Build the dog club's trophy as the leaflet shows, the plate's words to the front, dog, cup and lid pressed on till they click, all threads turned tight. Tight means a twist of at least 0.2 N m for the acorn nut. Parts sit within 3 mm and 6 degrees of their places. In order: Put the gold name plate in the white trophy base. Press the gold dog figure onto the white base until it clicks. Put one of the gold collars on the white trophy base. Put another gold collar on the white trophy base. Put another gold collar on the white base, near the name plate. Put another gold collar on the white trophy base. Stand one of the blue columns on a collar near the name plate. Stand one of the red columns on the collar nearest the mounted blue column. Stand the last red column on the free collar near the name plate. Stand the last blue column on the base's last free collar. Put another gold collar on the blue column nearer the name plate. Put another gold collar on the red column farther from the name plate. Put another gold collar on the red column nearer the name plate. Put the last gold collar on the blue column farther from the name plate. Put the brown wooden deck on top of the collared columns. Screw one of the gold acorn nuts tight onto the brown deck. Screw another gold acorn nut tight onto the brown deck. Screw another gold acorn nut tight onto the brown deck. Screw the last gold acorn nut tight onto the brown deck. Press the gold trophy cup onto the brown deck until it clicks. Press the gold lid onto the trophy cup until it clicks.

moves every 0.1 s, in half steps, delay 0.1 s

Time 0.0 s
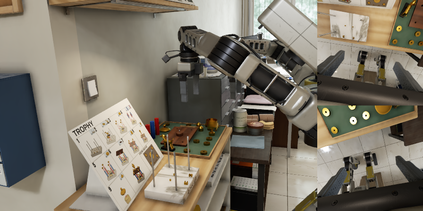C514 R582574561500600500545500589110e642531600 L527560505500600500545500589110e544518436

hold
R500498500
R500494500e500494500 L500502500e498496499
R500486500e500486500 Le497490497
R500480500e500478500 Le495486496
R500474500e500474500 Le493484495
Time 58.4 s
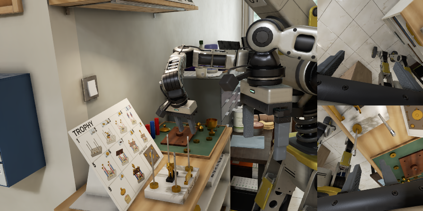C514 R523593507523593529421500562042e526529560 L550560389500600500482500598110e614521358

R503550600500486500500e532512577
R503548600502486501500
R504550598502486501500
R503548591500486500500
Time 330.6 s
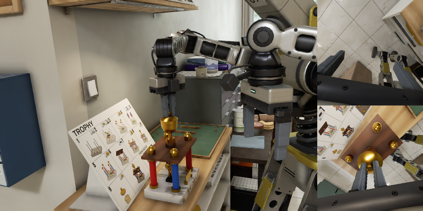C514 R505568481500600500583500555014e527513550 L551560389500600500482500598110e614522358

hold
hold
R499494502500500500515
hold
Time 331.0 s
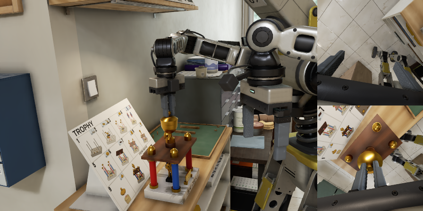C514 R506568481500600500583500555015e527513550 L550560389500600500482500598110e614522358

hold
hold
R500492500
R500474500
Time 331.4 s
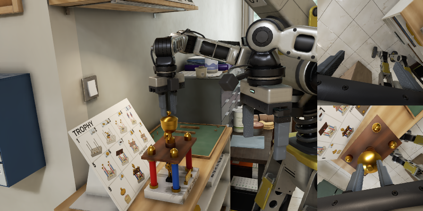C514 R505567481500600500583500555029e527512550 L550560389500600500482500598110e614522358

R501452503e510474502
R503436510e513466505
R505438526500500500508
R507456548
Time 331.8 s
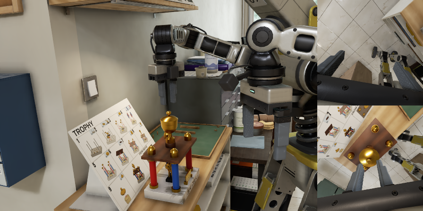C514 R506556483500600500583500555029e529508550 L550560389500600500482500598110e614522358

R509474570500500500516
R513488587
R515494594500500500509
R514496596e533510584
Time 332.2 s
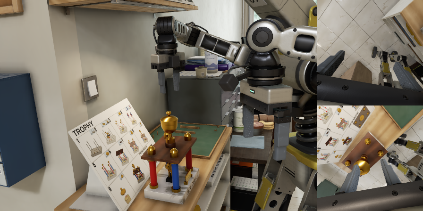C514 R508551499500600500583500555056e533506563 L550560389500600500482500598110e614522358

R513498582503500499504e535506570
R511498560
R506498535
R502500516500500500500
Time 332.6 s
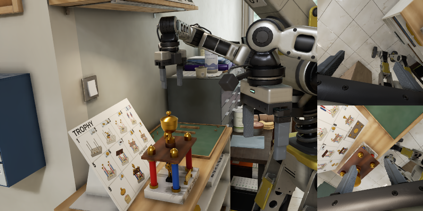C514 R511551515500600500583500555060e540508579 L550560389500600500482500598110e614522358

hold
hold
hold
hold
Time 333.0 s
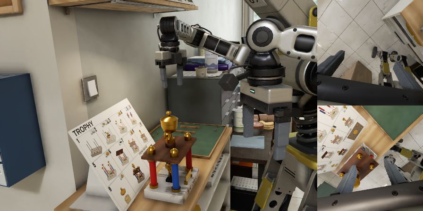C514 R511551516500600500583500555060e541509581 L550560389500600500482500598110e614522358

hold
hold
hold
hold
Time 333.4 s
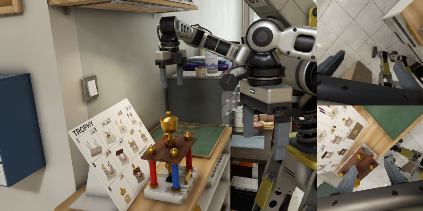C514 R511551516500600500583500555060e541509580 L550560389500600500482500598110e614522358

hold
hold
hold
hold
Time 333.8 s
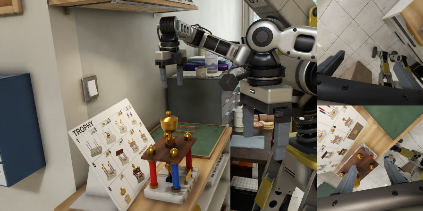C514 R511551516500600500583500555060e541509580 L550560389500600500482500598110e614522358

done
